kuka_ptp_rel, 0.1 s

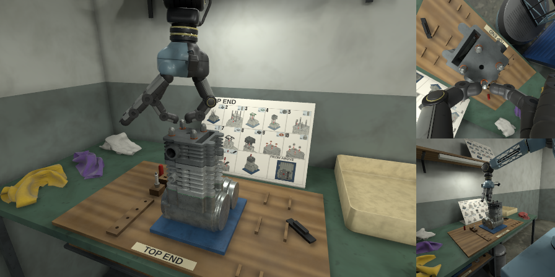R joints 64 41 79 103 -38 74 -107, 647 -92 286, -5 5 -100, -68 73 7, 13, tips 0 -19 158, 30 124 157, 0 17 160, -30 122 159. Torso joints 456. Base. Camera 204 -407 442, 82 45 -35, 48 -88 -1

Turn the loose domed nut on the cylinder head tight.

PTP_REL {A1 0.13, A2 0.13, A3 0.09, A4 0.00, A5 0.04, A6 -0.14, A7 -0.16}
GRIP(5.4)
SET_thumb({thumb_x 0.0, thumb_y 2.7, thumb_z -0.1})
SET_middle({middle_x 0.0, middle_y -2.1, middle_z 0.0})
